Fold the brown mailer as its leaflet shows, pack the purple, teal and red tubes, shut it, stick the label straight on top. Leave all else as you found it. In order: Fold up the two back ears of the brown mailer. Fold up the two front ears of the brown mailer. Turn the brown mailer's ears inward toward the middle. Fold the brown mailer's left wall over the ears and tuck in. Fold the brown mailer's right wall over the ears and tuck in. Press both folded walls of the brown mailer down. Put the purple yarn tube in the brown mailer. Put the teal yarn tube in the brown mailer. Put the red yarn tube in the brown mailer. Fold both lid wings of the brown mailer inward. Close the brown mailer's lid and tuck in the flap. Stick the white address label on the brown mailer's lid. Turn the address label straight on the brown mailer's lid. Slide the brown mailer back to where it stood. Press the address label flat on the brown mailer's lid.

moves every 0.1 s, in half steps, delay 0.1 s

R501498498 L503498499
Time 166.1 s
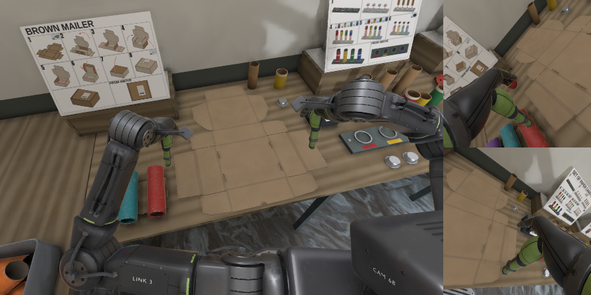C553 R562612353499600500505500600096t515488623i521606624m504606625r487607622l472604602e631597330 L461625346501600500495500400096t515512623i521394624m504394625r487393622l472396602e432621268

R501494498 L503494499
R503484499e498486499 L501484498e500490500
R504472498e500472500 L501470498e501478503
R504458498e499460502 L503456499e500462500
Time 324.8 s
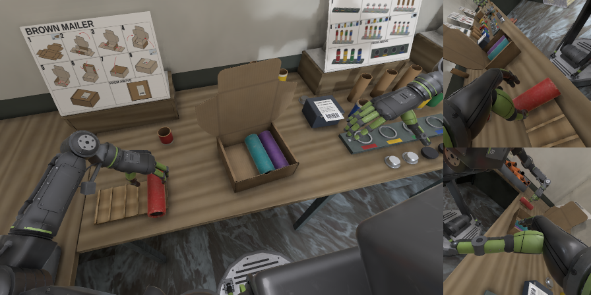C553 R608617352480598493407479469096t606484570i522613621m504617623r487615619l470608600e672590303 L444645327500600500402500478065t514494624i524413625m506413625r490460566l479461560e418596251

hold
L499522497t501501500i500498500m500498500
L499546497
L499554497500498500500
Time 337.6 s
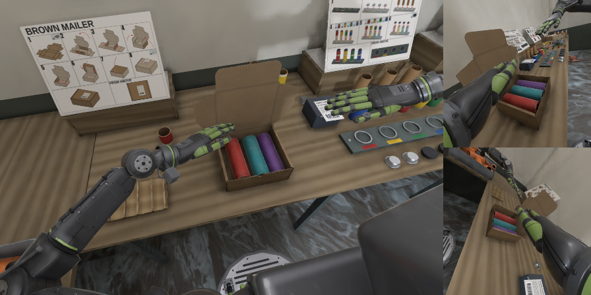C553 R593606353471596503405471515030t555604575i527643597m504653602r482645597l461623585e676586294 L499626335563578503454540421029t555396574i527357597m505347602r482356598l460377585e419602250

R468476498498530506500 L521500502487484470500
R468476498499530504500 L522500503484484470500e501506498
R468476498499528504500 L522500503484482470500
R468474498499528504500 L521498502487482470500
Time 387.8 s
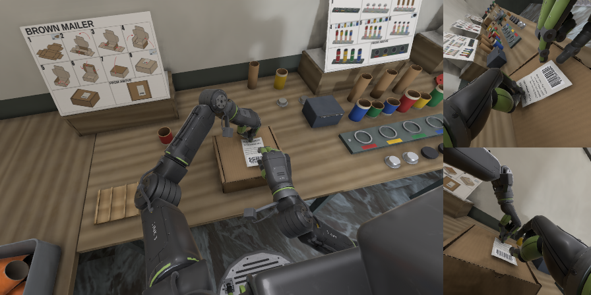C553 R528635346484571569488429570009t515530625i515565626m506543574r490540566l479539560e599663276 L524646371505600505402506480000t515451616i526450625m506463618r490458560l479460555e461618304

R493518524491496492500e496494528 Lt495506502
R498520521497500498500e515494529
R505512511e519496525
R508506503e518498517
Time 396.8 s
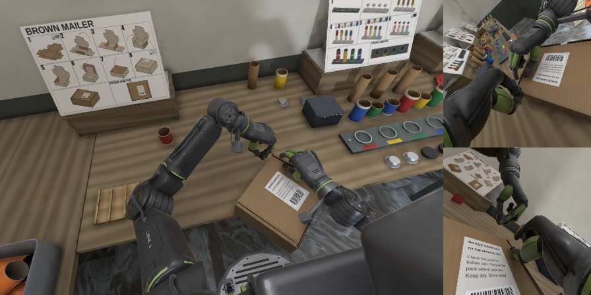C553 R550643345467570563468429562008t515531623i515565626m506543574r490540566l479539560e643651277 L532639344509600496402508484000t514459620i523453624m504454624r490460561l479461555e455622298

L481496430509488504500
L484498427508490503500l500500504
L490502431503494502500t500501501
L500506438t500499501
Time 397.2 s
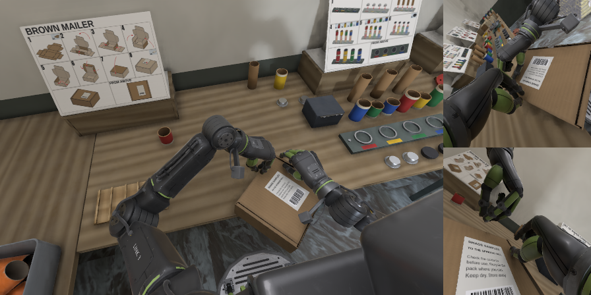C553 R550643345467570563468429562008t515531624i515565626m506543574r490540566l479539560e643651277 L529639330507600502403507478000t514464623i525449626m505449625r490460566l479461560e446624288

L508512445500500500500t501502501i499501500m501499500
L509516451t502493497i498505498m500504498r500500499l500500499
L505520463t503482493i497510496m500510495r500500497l500500497
L502526482t504474489i496513494m500513493l501500497
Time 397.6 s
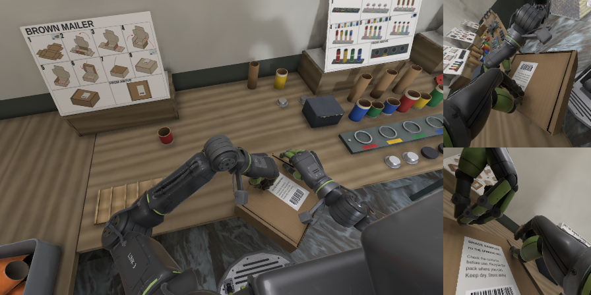C553 R550643345467570563468429562008t515531624i515565626m506543574r490540566l479539560e643651277 L531642320507600502403507478000t515460622i523452625m505452624r490460565l479461558e444627283

Rt503481502 L499532497t502482492i497509496m500509495r500500497l501499497
L498532503t501492497i499505498m500503498r500500497l501499497
L499524502t501502500i501502499m501499500
Lt500505501i501498501m502497502r500500497l500500498
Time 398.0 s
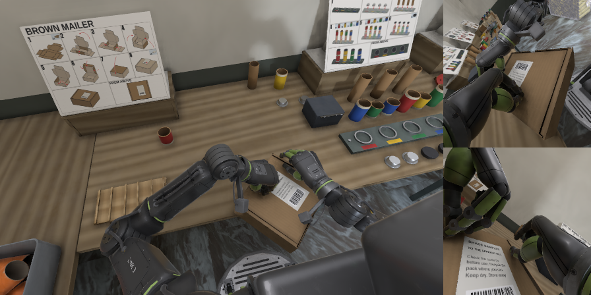C553 R550643345467570564468428562008t515531624i515565626m506543574r490540566l479539560e643651277 L531646319508600503403508478000t514458621i523453624m504453624r490460561l479460554e444629281

L496522499t501495498i500502499m501503499l500499498
Lt502484494i498507497m500508496r500499498
Lt503479491i497509495m499510494r500499498
R494514508 L492522504l500499499
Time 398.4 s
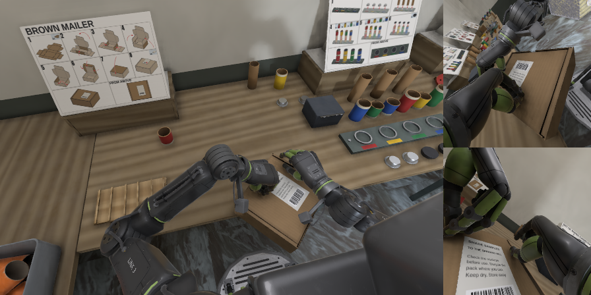C553 R550643345467570564468428562008t515531624i515565626m506543574r490540566l479539560e643651277 L531646319508600503403508478000t514457621i523454624m505454623r490459558l479459553e444629281

R491512518 L488522514r500499498
R488512526 L486522524t503480491i497510495m498508495l500499499
R488514533 L485522533
R487514534 L484522535r499499499l500500499
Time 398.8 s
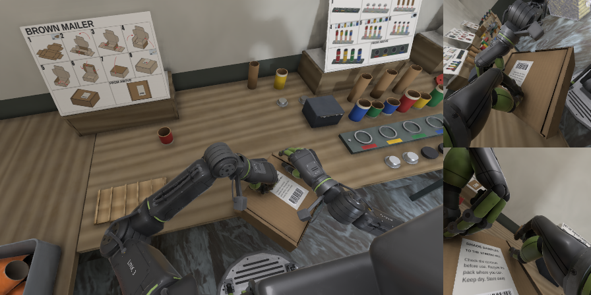C553 R548642348467570563468429562011t517528624i515565626m506543574r490540566l479539560e642652281 L530646322508600502403508479000t514456621i522453624m504454623r490458557l478458551e444628281

R488514533t502485503 L484522535i498511495
R489512531 L485522533
R489512531t500486502 L486520532
R490514527t499487501 L486522524
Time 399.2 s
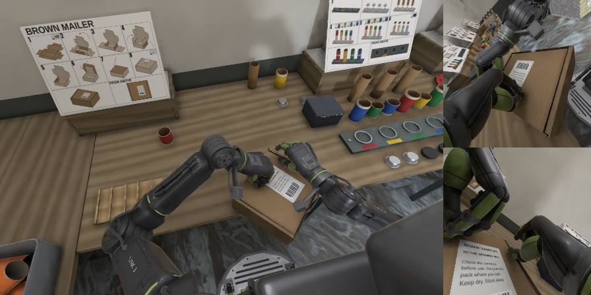C553 R546642353467570563468429562011t519527625i515565626m506543574r490540566l479539560e639652285 L528646328508600502403508478000t514455621i524454624m503455623r490457556l478458551e445628283

Rt497488501 Li496509495
L492520509
Rt496489501 Lt503490496i497506497m502504497r500499498l500499499
Rt496489501 L493522510t501499500i499502500m502500500l500499498
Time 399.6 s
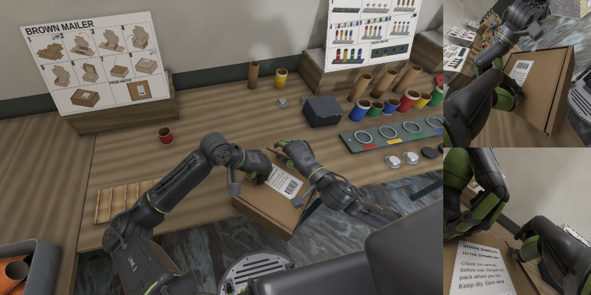C553 R546642354467570563468429562011t518528625i515565626m506543574r490540566l479539560e639652286 L528646328508600502403508478000t514454621i523452624m504454623r490457556l478458551e444627283

R500514514t495490501 L491522518t500507502i501498501m502497502r500499498
R500514526t495490501 L485522533t499507501i501498501r500500501l501501501
R501512534t495490501 L483522544t499505501m500498501r500501503l501502503
R503512535t495490501 L480522549t499504501m499497501r500502504l501502504
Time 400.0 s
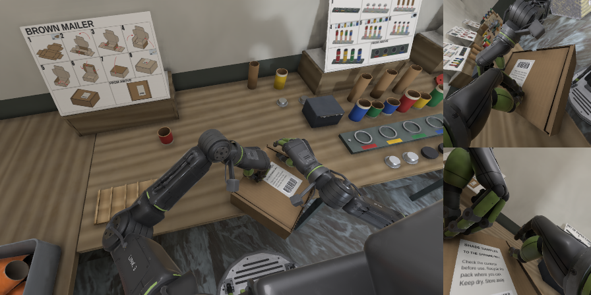C553 R546642358467570563468429563010t517529624i515565626m506543574r490540566l479539560e639651287 L526646334508600502403509479000t515458621i524452625m505453624r490457556l478459551e445627285

R504512534t494491501 L480522549t499504501r500501504l501501503
R502510533e503492517 L481522547l501500502
R503510531e503492517 L481522547t500498500i500501500m500501500r500500502l500500502
R502510530e500494514 L481522547t502488495i498506497m500506497l500500501
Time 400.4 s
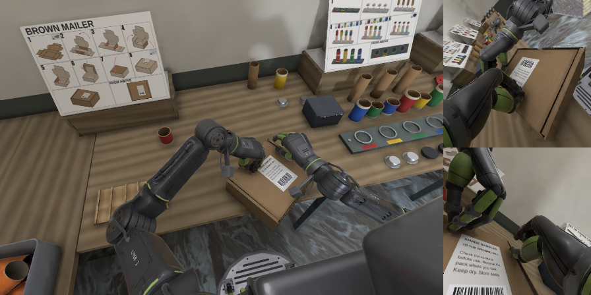C553 R546642363467570563468429563009t516530624i515565626m506543574r490540566l479539560e639650291 L523646343508600502403508479000t515459622i525452625m505451624r490458560l478459554e447625288

R502510530t494491502 L479522546t503478490i496511495m500511494r500500499l500500499
R502510530 L479522546r500499497l500499498
R502510530 L481520547t503482492
R502512530 L481520547t502483492r500499498l500499498
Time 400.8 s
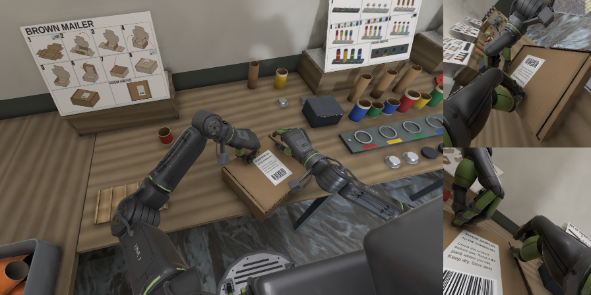C553 R547642367467570563468429563007t515531625i515565626m506543574r490540566l479539560e639649294 L521646350508600501403508479000t516455621i525452625m507453623r490458558l478459553e449623292

R502510530t495489501 L481520547r500499498
R501510527 L484520542t502483492
Rt495488501 L488520526
R501510510t495488501 Lt501486494i495508496m498507496r500500498l500499499
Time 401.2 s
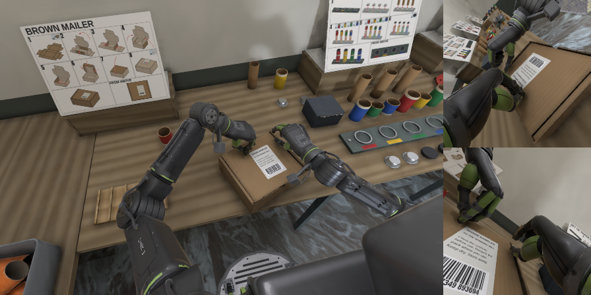C553 R547642371467570563468429563007t514532624i515565626m506543574r490540566l479539560e638648296 L519646357508600501403508479000t516455621i525452625m507453623r490457556l478458551e452622295

Lt501494497i497504498m498503498r499499498l500499498
R499500502500500500500t496487501 L499500504500500500500t500503501i499500500m499499501r499499498
Lt500507502i500499501m500497502r499500500l501500500
R501504503 Lm500498501r500501502l501501502
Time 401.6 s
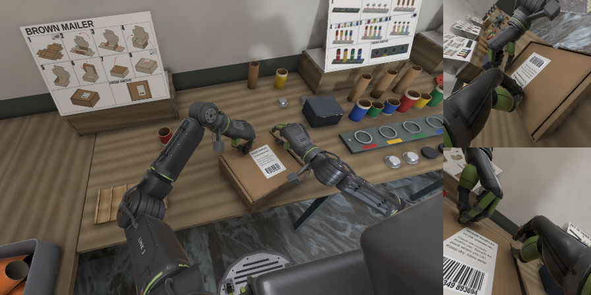C553 R546641372466570563469428562011t513528624i515565626m506543574r490540566l479539560e638648296 L519646358508600501403509479000t516457621i525450625m505452624r489456554l478457550e452621295

Rt498491501 Lr500502504l501502503
Rt498492501 Lr501502504l501502503
R499510504499502497500t499492501 L499508502l501501503
R498520511498502496500 L496518507501498503500t500492497i498505498m500503498r500500502
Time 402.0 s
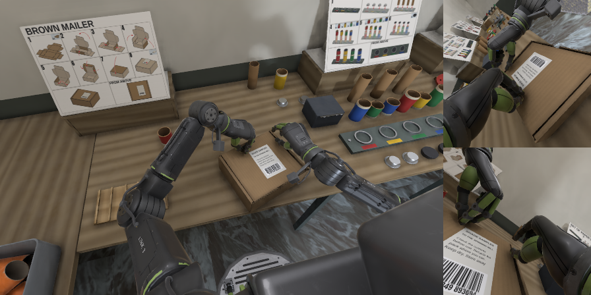C553 R547642372466570563469428562011t513528624i515565626m506543574r490540566l479539560e638648296 L519646358508600501403509479000t516460622i524450626m505452624r490459559l478460553e452621295

R497524519499502494500t500493501 L492524519t502482492i497510495m499508495
R497522527498502496500 L487524534499498504500t502478490i496512494m499510494r500499498l500499499
R496518531 L482524548m501509495l500499498
R496516531 L480524552t502484493i495510495
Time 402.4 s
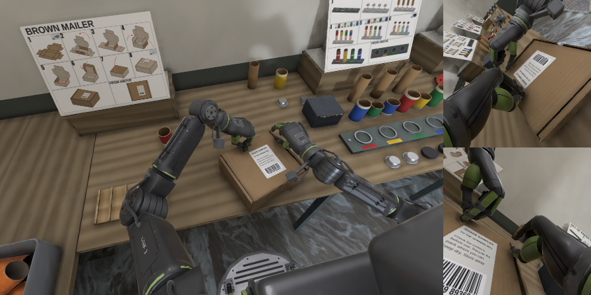C553 R546643375468571563468429563006t516533623i515565626m506543574r490540566l479539560e637648298 L517646364508600502403508478000t517454620i526452624m507456622r490458558l478459553e454620298

R495516530 L481524550i494510495r500499498l500500498
R497516527t498488503 L483524547
R498514521t498487503 L486524536t501484492l500500499
Rt498486503 L491524521t500487493i496509496m498505497r499499498l500499499
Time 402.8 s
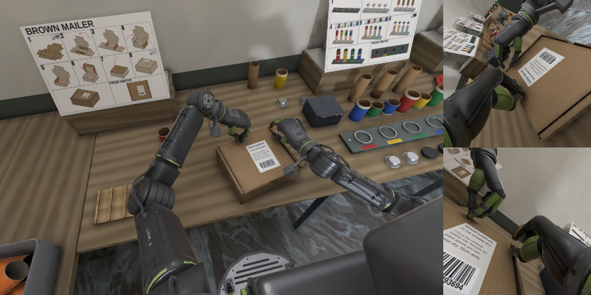C553 R546643379468571563468429563004t516535623i515565626m506543574r490540566l479539560e636648300 L515646371508600502403508478000t517453621i525451625m506456622r490457556l478459551e458617302

R499514509t497485503 Lt499496498i497505498m499501500r499499498l500499498
Rt497484503 Lt499505501i499500500m500497502r500499498
Rt497483503 Lt499509502i499498501m502494503r500500499l501500500
R498508506t497482503 L492508504r500501502l501501502
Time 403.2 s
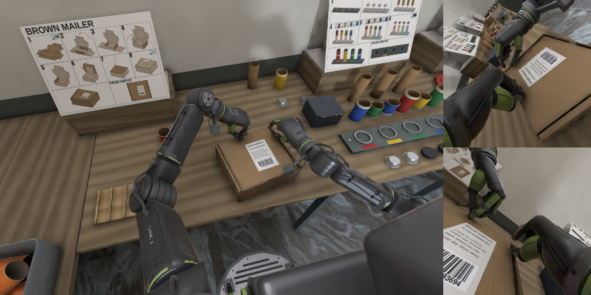C553 R546643379468570563468429563005t516534623i515565626m506543574r490540566l479539560e635648300 L515646371507600502403508478000t516455620i525451625m505455623r490456554l478458550e459617302

R497496505t496482503 L492484502t498507502r500502504l501502503
R495486504t496482503 L491470484501496498500r500502504l501501504
R496480499 L493470450504490493500i500501500m500496502r500501503l501501503
R489480491498500496500t496488501 L491484422504486491500
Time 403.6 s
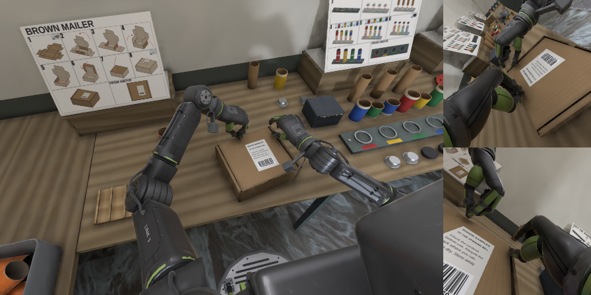C553 R545640380468572562468430564018t514521626i515565626m506543574r490540566l479539560e635647302 L513642365510599503404510473000t516456620i525449626m505454623r490458559l479460554e453618299

R481486482498500496500t497493500 L491492412505484489500r500500501
R473492480497498498500t500504499e478500514 L493498413503484488500m499495503
R470496480495498497500t502511498e477500516 L493502416503484488500t498507502e448522422
R472496481495500497500t503512498 L495510435501488491500t499506501
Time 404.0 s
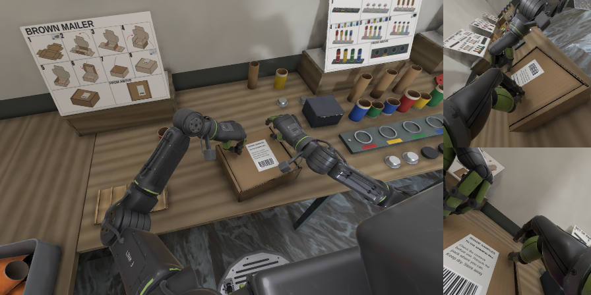C553 R539639376469574559465433566015t513524625i515565626m506543574r490540566l479539560e631647305 L512641347517598508410519462000t515461622i525450626m504450625r490458560l479460554e441624282

R472496481497500498500 L497524465501494496500t500498499i499503499m500501499r500500501l500500501
R472498481497498498500 L501534488499498497500t502485495i497508497m500507496
R472500481494498498500 L502536497t503477490i496512494m500512493r500500499l500500499
R480498487t500501500 L501528498t502483493i497509496m500509495r500499497l500499498
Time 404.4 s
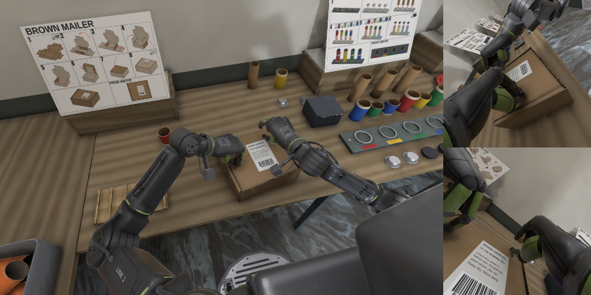C553 R532638372470577557464436568010t515529624i515565626m506543574r490540566l479539560e624648307 L512646345520598510411522460000t516456620i526453625m507454623r490458560l478460554e439628275

R491498492 Lt502486494i496507496m499506497
Lt502482492i495508496m499508496r500499497l500499498
Li495509495m502506496l500499498
R501498503 Li496510495m501506496r500499498l500499498
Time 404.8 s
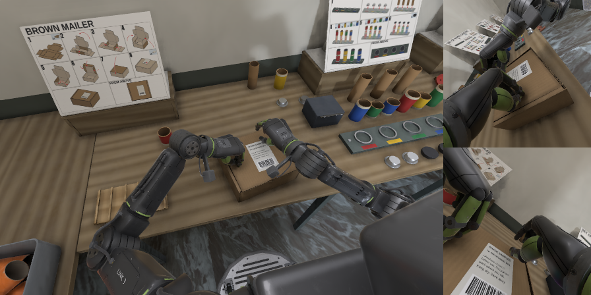C553 R532638371470577557464436568009t515530624i515565626m506543574r490540566l479539560e623649307 L512646345520597509411522460000t516453620i525452625m504455622r490457557l478458552e439628275

R502506501 L498524499i495511495m501507496
R500518500
R501528498500502500500 Lt501488494i496509496m499505497r499500499l500500499
R501532498 Lt501496498i499505498m501501500r499499498l500499498
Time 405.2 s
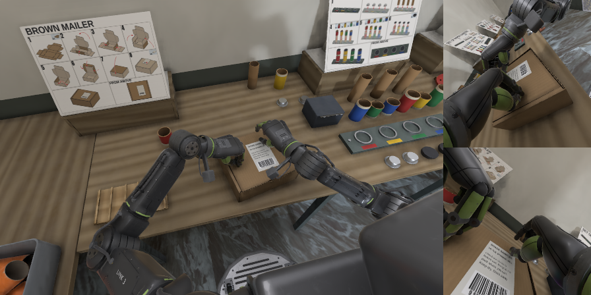C553 R532642370470577557464436568008t515531624i515565626m506543574r490540566l479539560e623650304 L512646344520597509411522460000t515453620i523451625m504456622r490457555l478458550e439628275

R504524491 Lt500505501i501501500m501497502
R509518475498502499500e514504483 Lt499508502i501499501m501495503r500499500l501500500
R514510464t500491503e519504479 Lt498507502m500495503r500501503l501502503
R518508459t500488503 Lt498506502i501498501r500502504l501502504
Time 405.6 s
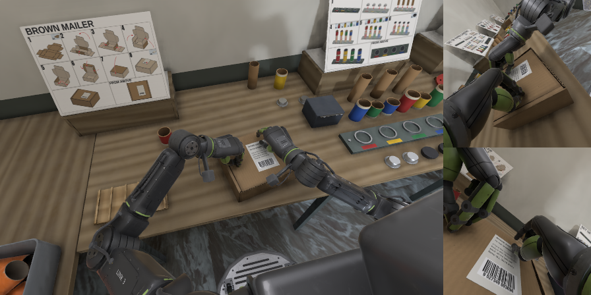C553 R534644366471576558465435568000t515539622i515565626m506543574r490540566l479539560e626651300 L511646345520597510411522460000t515457620i524452625m505455622r490456555l478458550e439628275

R516506458t499486504 Lt499501501i499500500m500497502r500502504l501502504
R515506459t499485503 Lt500491497i498505498m500502499
R515508459t499483503 Lt502482492i497510495m499506496r501500500l501500500
R515508459t499483503 Li496511495r500499498l500499498
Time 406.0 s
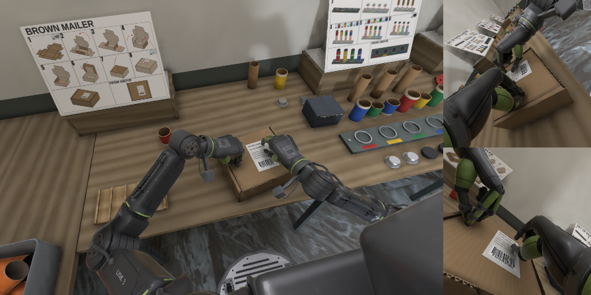C553 R537644357471576558465435568002t515537623i515565626m506543574r490540566l479539560e629653294 L511646345520597510411522460000t516455620i525452625m506456622r490458559l479460554e439628275

R515508459t499482503 Lt501483492
R516508458t500481503 Li495510495r499499498
R514508468t500481503e518500483 Ll500499499
R507510486t500481503e511498495 Lt501482492i495511494r500500499
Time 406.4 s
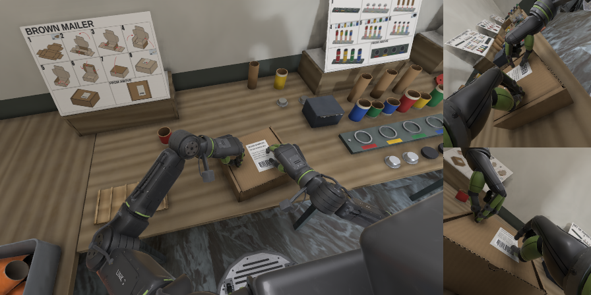C553 R540644348471576558465435568005t516534623i515565626m506543574r490540566l479539560e632654289 L512646345520597510411523460000t517454621i526453625m507456622r490457557l478459552e439628275

Rt499480503e504500498 Li494510495r500500499
Lt500487494i495507497m498504498r500499498l500500499
Rt498479503 Lt498495497i497504498m498501500r500499498l500499498
R491512499t499479503 Lt498504501i498500500m499497502r500499498
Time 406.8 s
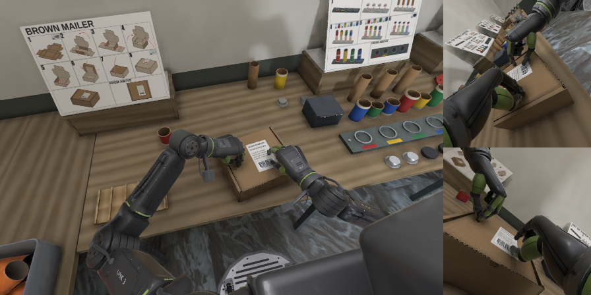C553 R540643348471576558465435568006t515533624i515565626m506543574r490540566l479539560e632654289 L512646344520597509411522460000t515453620i525452625m504456622r490456555l478458550e439628275

R473514497t499478502 Lt498508502i500499501m501495503r500500499l501500500
R464516507 Lt498508502i500498501m500495503r500501502l501501502
R467518528t505479502 Li501498501m500495503r500502504l501502504
R475520546t507480503 Lt499501500i500501500m500497502r500502505l501502504
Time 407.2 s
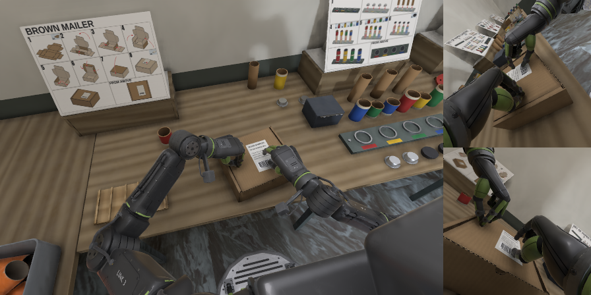C553 R534642350471576558465435568011t510528624i515565626m506543574r490540566l479539560e626655292 L512646344520598510411522460000t515456621i524452625m505455623r490458557l478459552e439628275

R479522553t508482503 Lt500491496i498506497m500502498r500501503
R482524556t507483503 Lt502482492i497510495m500507496r500499500l501500500
R482524556t505482502 Li496510495r500499498l500499498
R482526556t503482502e490490527 Lr500499497
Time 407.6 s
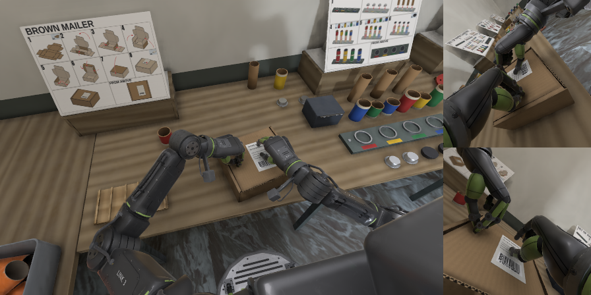C553 R531642359470576557465435568009t518529625i515565626m506543574r490540566l479539560e622654298 L512646345520597510411522460000t516453620i525453624m505455622r490458559l479459553e439628275

R481526554
R478526548t498482502 Lt502484493i495510495m499507496l500499499
R471526533t496481502
R470526513t495481502 Lt501487494i497509496m499505497r500499498l500499499
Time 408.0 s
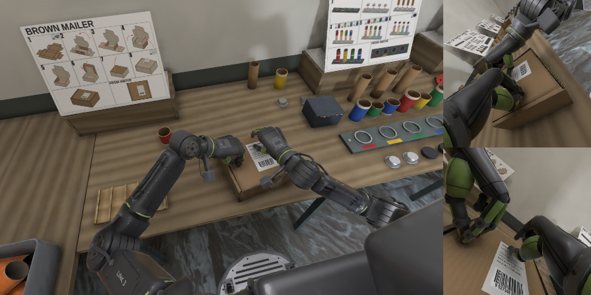C553 R526642366470576557465435568009t518530624i515565626m506543574r490540566l479539560e617652303 L512646344520598509411522460000t517454621i522450625m506456622r490457557l478458551e439628275

R477526492t496481502 Lt499495497i500507497m498500500l500499498
R490524475 Lt498504500i502502499m499496502r500499498
R502522461t504479502 Lt499509502i501499501m500494503r500500499l500501500
R512520453 Li501498501r500501502l501502502
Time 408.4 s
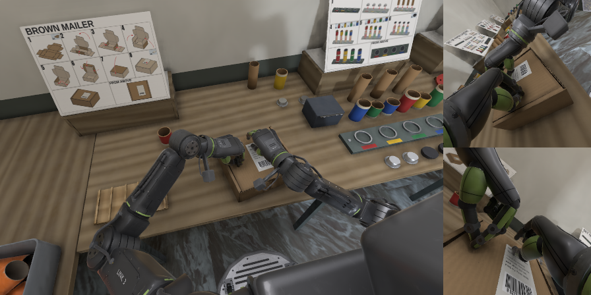C553 R524643362471576558465435568005t511534623i515565626m506543574r490540566l479539560e615655300 L512646345520597509411522460000t515455620i524451625m505456622r490456554l478457550e439628275

R516518451t505476503 Li501498501r500502504l501502503
R517516453t504475503e522508471 Lt498507501m500495503r500501504l501501503
R517516456t503474503 Lt499497499i499502499m500499501r500501503l501501503
R517516456 Lt501487494i498507496m499504498l501500501
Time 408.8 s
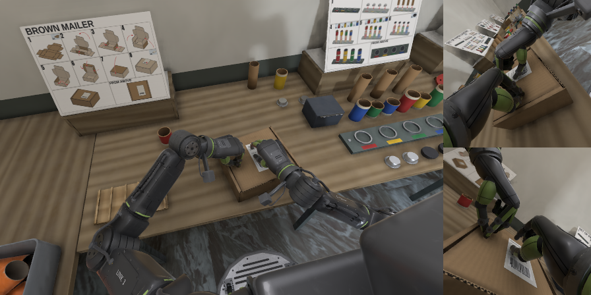C553 R527643352470576558465435567005t517533623i515565626m506543574r490540566l479539560e619656294 L512646344520598510411522460000t515457620i524452625m505455622r490458559l479460553e439628275

R518514454t501474503 Lt502482492i497510495m500506496r500500499l500499499
R516506465t499474502 Lr499499498l500499498
R511494488t498474502 Lt503484493m501505498r499499497
R508482503 L498522496t502483493i495507496m499505497l500499499
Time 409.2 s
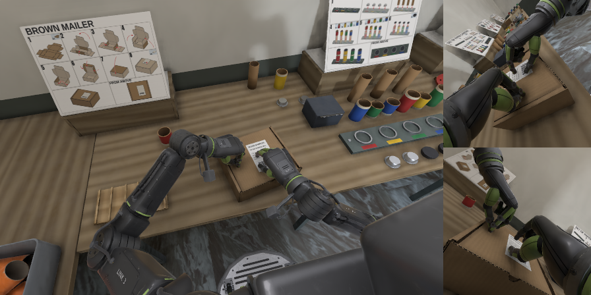C553 R531641345471576557465435568017t518522625i515565626m506543574r490540566l479539560e621657290 L512646345520597510411522460000t517454620i526453625m506456622r490458557l478459552e439628275

R508474510t496482501 Ll500499499
R506478509t496490500 Li494509495r500499499
R504488505t497506500 Lt501483492i494511494
Rt500518499 Lt500484492i495511495
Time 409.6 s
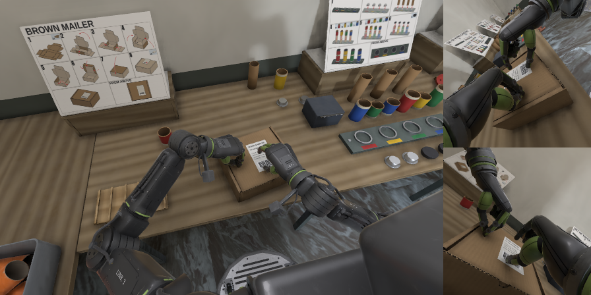C553 R532638346471577557464436568026t514513626i515565626m506543574r490540566l479539560e620657292 L512646344520597509411522460000t517453620i523449625m506456622r490457556l478458551e439628275

Rt501519499 Lt499492496i498509497m498502499r500499498l500499498
Lt498500499i501505499m498498502
Rt500506499 Lt498509501i501500500m499495503r500499498
R501500503 Lt498508501m500494503r500501501l501501501
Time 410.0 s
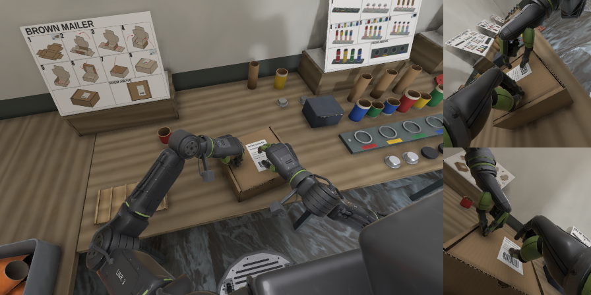C553 R532638346471577557465436568010t515529625i515565626m506543574r490540566l479539560e620657293 L511646345520597509411522460000t516455620i524451625m505456622r490456554l478457549e439628275

R499500504 Lt498507501r500502503l501502503
R501500506 Li501498501r500502504l501502504
Lr500501504
R501500503 Lt498506502m499495503l501501502
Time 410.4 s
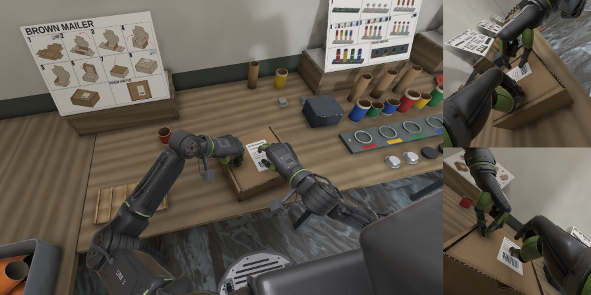C553 R532638347471577557465436568009t515530624i515565626m506543574r490540566l479539560e620657293 L511646345520597509411522460000t515457620i524451625m505455622r490458559l478459553e439628275

Re503498507
Ll500500501
Lt499505501m500495503l500500501
R506498506t500494500i500505500 L498518499t499506501i501497501m499494503r500500501
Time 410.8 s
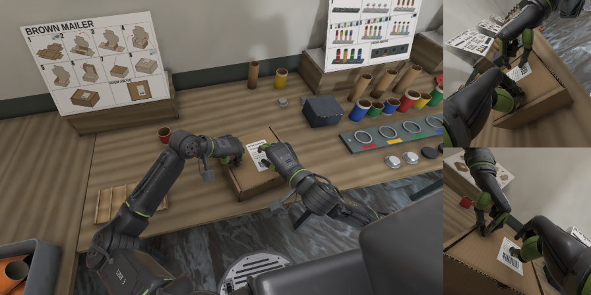C553 R532638347471577557465436568009t515530624i515565626m506543574r490540566l479539560e620656294 L511646345520597510411522460000t515459620i524451625m504454623r490458560l478460555e439628275

R528488530498494499500t500482500i500517500 L493494496t498518504i503484504m500482507r500501502l501500501
R553474554497490498500t500471500i500528500 L486466493t498538505i505462503m499459508r500500502l501501503
R568466564495488497500t500468499i500530499 L469448492t500546502i501454499m501446502r500500502l500501504
R573466560495486497500t500475498i500525497 L451446484t501540497i500459495m501461497r500500502l500501504
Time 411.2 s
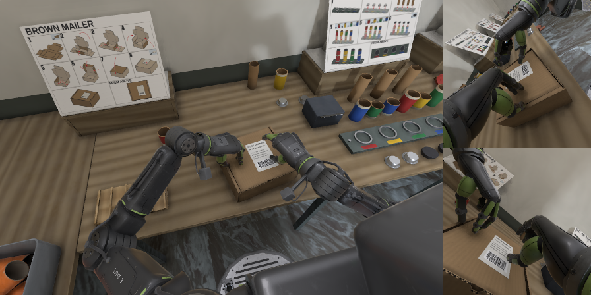C553 R543633358469579553458439567057t515498625i515596626m506543574r490540566l479539560e632649301 L506639343519598508411521460075t514500625i527412629m504406630r490459563l479461558e436624274

R579468547495484497500t500485498e610416525 L436452477t501522496i497474494m501477495r500500502l500500502
R585472535493484496500e617402508 L428458474500502500500t501509498i498486496m501492497r500500502
R589474525493484496500e616392491 L426462475t502502500i498493498
R591476522492482494500 L426464475t500500501r500501501
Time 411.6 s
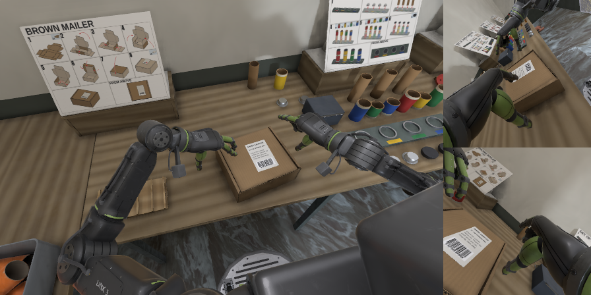C553 R559627365466582546450442565072t515487623i515606623m506543574r490540566l479539560e657628303 L492631339519598509411521461096t515514622i525396625m505393626r490459565l479461559e429618267

R591476522493482493500 L424464476500502500500r500501501
R591476522493482493500 L426464477
R580480520492484494500 L433470477t500499501m501501500
R573480517493486496500 L441474480
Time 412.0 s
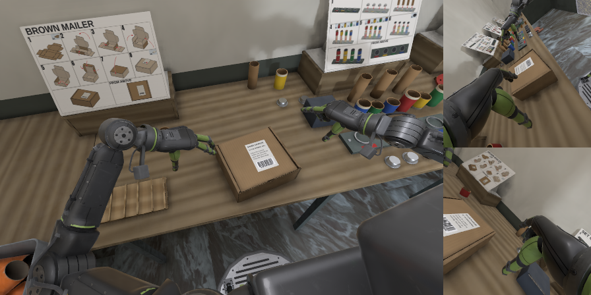C553 R578622370464586537439448560072t515487623i515606623m506543574r490540566l479539560e674600296 L476624334519598509410521461096t515513623i524394624m506393626r490460566l479461559e423612259

R559484513495490497500 L452478485499502502500t500499500
R533490508 L475486491
R509496501497498501500
hold
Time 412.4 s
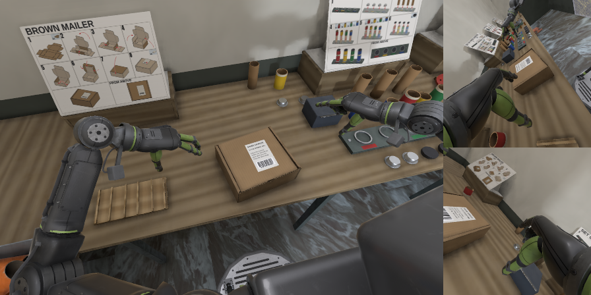C553 R586620372463587533435450558072t515487623i515606623m506543574r490540566l479539560e677591292 L470621332519598508410521462096t515512623i524394624m506394626r490460566l479461559e422610256

hold
hold
L499498497
R499498494 L501498496
R498498492
